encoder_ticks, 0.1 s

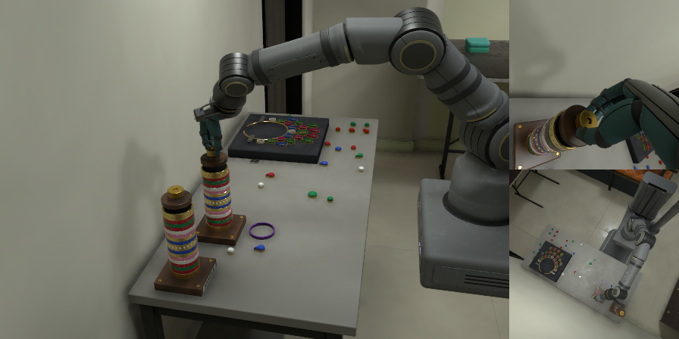R joints -29 37 -27 75 -17 51 66, 611 27 215, 0 2 -100, 68 -73 -1, 22, tips 14 22 105, 18 57 105, 4 55 105. Torso joints 537. Base. Camera 262 980 709, 23 -85 -48, -97 -24 -4
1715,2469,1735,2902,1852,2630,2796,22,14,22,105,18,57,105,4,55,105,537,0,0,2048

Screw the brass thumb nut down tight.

1730,2654,1684,2608,1914,2954,3052,7,15,34,102,17,49,103,4,50,103,537,0,0,2048
